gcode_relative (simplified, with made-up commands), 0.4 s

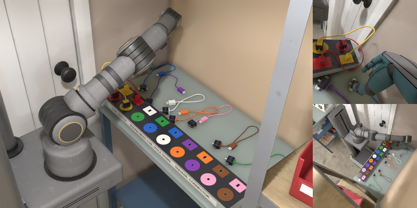R 476 203 959, -7 -22 -97, -59 80 -13, 20, tips 13 17 104, 13 62 106, 5 36 63. Base. Camera -252 -778 1838, 48 59 -65, 78 -62 1

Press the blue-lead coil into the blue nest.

G91 G1 X9.3 Y16.3 Z-33.6 A-2.5 B-1.8 C11.7 S19.9
